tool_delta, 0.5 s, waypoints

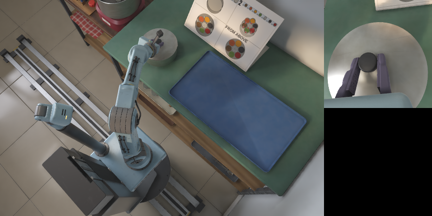R -72 1076 712, 47 56 68, 82 0 -57, 31. Base. Camera 1166, -6 94 33, 100 6 0

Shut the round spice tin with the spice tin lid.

R500500500500500500512 B500500500
